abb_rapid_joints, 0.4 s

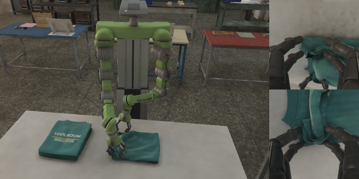R joints -7 6 14 78 150 118 66, 504 -103 35, 3 18 -98, 12 98 18, 45, tips 18 -30 147, 18 31 146, -18 31 147, -18 -30 147. L joints -56 -14 4 112 145 100 107, 288 -83 36, 23 -22 -95, 17 97 -18, 44, tips 18 30 146, 18 -30 147, -18 -31 146, -18 31 146. Torso joints 799. Base. Camera 1562 -18 1160, -86 2 -51, 1 100 1
T_ROB_R: MoveAbsJ [-6.9,6.4,13.9,78.5,150.4,117.7,65.8], vmax, fine, tool0;
T_ROB_R: g_MoveTo 45.0;
T_ROB_R: Set_thumb [18.3,-30.3,146.8];
T_ROB_R: Set_index [18.4,30.7,146.5];
T_ROB_R: Set_middle [-18.4,30.6,146.9];
T_ROB_R: Set_ring [-18.4,-30.3,146.7];
T_ROB_L: MoveAbsJ [-56.4,-14.2,4.0,111.7,145.1,100.5,106.8], vmax, fine, tool0;
T_ROB_L: g_MoveTo 44.0;
T_ROB_L: Set_thumb [18.1,29.9,146.3];
T_ROB_L: Set_index [18.4,-30.1,146.7];
T_ROB_L: Set_middle [-18.4,-30.9,146.3];
T_ROB_L: Set_ring [-18.4,30.7,146.3];
Set_torso [798.6];
Set_base [0.0,0.0,0.0];

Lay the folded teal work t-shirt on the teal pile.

T_ROB_R: MoveAbsJ [-7.3,2.1,15.1,82.4,149.3,119.7,65.3], vmax, fine, tool0;
T_ROB_R: g_MoveTo 44.8;
T_ROB_R: Set_thumb [18.3,-30.8,147.4];
T_ROB_R: Set_index [18.4,31.1,146.3];
T_ROB_R: Set_middle [-18.4,30.9,147.1];
T_ROB_R: Set_ring [-18.4,-30.7,146.7];
T_ROB_L: MoveAbsJ [-56.3,-14.1,3.9,111.6,145.2,100.4,106.8], vmax, fine, tool0;
T_ROB_L: g_MoveTo 44.4;
T_ROB_L: Set_thumb [18.1,30.0,146.3];
T_ROB_L: Set_index [18.4,-30.4,146.8];
T_ROB_L: Set_middle [-18.4,-30.8,146.4];
T_ROB_L: Set_ring [-18.4,31.0,146.4];
Set_base [0.0,-0.1,0.0];
